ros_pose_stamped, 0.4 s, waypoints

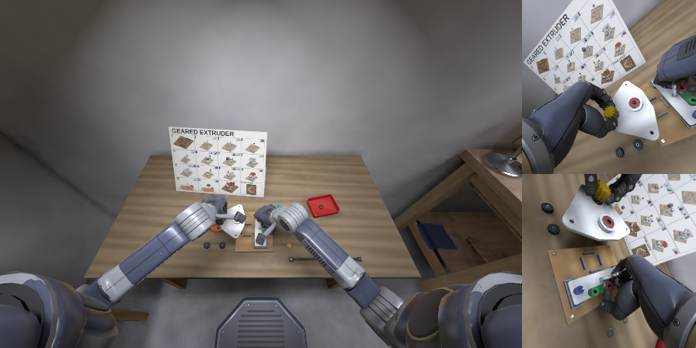R 414 -15 39, -5 -5 -100, 76 65 -7, 8, tips 18 31 106, 18 63 108, 6 44 65, -10 43 57, -22 42 52. L 414 141 127, 0 0 -100, -100 -1 0, 18, tips 14 -29 124, 23 -63 125, 6 -62 126, -10 -43 56, -22 -41 51. Base. Head 0 50. Camera 110 1 733, 64 0 -77, 0 -100 0
right_pose: {position: {x: 0.4140, y: -0.0152, z: 0.0395}, orientation: {x: -0.416, y: -0.909, z: 0.033, w: 0.013}}
right_gripper: {position: 0.0081}
right_thumb: {thumb_x: 0.0176, thumb_y: 0.0305, thumb_z: 0.1061}
right_index: {index_x: 0.0179, index_y: 0.0629, index_z: 0.1077}
right_middle: {middle_x: 0.0065, middle_y: 0.0443, middle_z: 0.0645}
right_ring: {ring_x: -0.0104, ring_y: 0.0427, ring_z: 0.0570}
right_little: {little_x: -0.0219, little_y: 0.0415, little_z: 0.0523}
left_pose: {position: {x: 0.4138, y: 0.1407, z: 0.1265}, orientation: {x: -0.710, y: 0.704, z: 0.000, w: 0.000}}
left_gripper: {position: 0.0183}
left_thumb: {thumb_x: 0.0143, thumb_y: -0.0293, thumb_z: 0.1241}
left_index: {index_x: 0.0234, index_y: -0.0634, index_z: 0.1251}
left_middle: {middle_x: 0.0061, middle_y: -0.0617, middle_z: 0.1256}
left_ring: {ring_x: -0.0098, ring_y: -0.0427, ring_z: 0.0557}
left_little: {little_x: -0.0217, little_y: -0.0415, little_z: 0.0513}
base: {forward: 0.0000, left: 0.0000, turn_left: 0.000}
head: {pan: 0.000, tilt: 0.873}

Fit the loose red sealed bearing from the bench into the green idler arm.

right_pose: {position: {x: 0.4144, y: -0.0155, z: 0.0328}, orientation: {x: -0.417, y: -0.908, z: 0.039, w: 0.016}}
right_gripper: {position: 0.0000}
right_thumb: {thumb_x: 0.0186, thumb_y: 0.0325, thumb_z: 0.1062}
right_index: {index_x: 0.0183, index_y: 0.0585, index_z: 0.1059}
right_middle: {middle_x: 0.0065, middle_y: 0.0445, middle_z: 0.0652}
right_ring: {ring_x: -0.0106, ring_y: 0.0429, ring_z: 0.0568}
right_little: {little_x: -0.0213, little_y: 0.0407, little_z: 0.0521}
left_pose: {position: {x: 0.4138, y: 0.1406, z: 0.1276}, orientation: {x: -0.710, y: 0.704, z: 0.000, w: 0.000}}
left_gripper: {position: 0.0032}
left_thumb: {thumb_x: 0.0183, thumb_y: -0.0554, thumb_z: 0.1149}
left_index: {index_x: 0.0210, index_y: -0.0483, index_z: 0.1191}
left_middle: {middle_x: 0.0059, middle_y: -0.0499, middle_z: 0.1202}
left_ring: {ring_x: -0.0099, ring_y: -0.0421, ring_z: 0.0560}
left_little: {little_x: -0.0212, little_y: -0.0410, little_z: 0.0518}
base: {forward: 0.0002, left: 0.0000, turn_left: 0.000}
